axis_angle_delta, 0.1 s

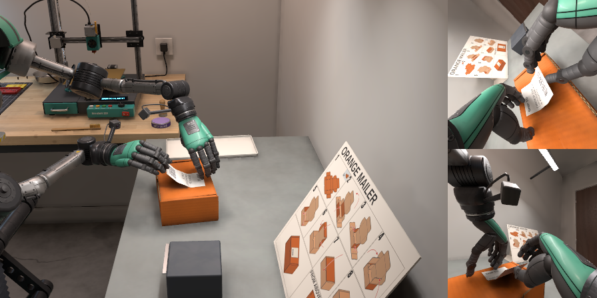R 538 3 986, 87 -4 -49, 38 -58 72, 21, tips 16 30 123, 21 65 125, 4 66 125, -12 67 121, -27 69 110. L 626 56 952, 21 15 -97, -38 92 6, 55, tips 15 -11 125, 21 -81 125, 4 -82 125, -13 -83 121, -28 -85 109. Base. Camera 739 -1181 1571, -3 91 -41, 100 4 -1

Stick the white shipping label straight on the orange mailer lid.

right position: -1.9 -0.7 -0.2; rotation: -0.20 0.98 -0.01 0.2; gripper: 2.3; thumb: -0.1 -0.2 0.1; index: 0.0 0.2 0.0; middle: 0.0 -0.1 0.0; ring: 0.0 0.0 0.0; little: 0.0 0.0 0.0
left position: 0.0 0.1 -0.9; rotation: 0.84 0.54 0.01 1.4; gripper: 5.8; index: 0.2 -0.6 0.1; middle: 0.0 0.0 0.0; ring: 0.0 0.1 0.0; little: 0.0 0.0 0.0
base: 0.0 0.0 0.0
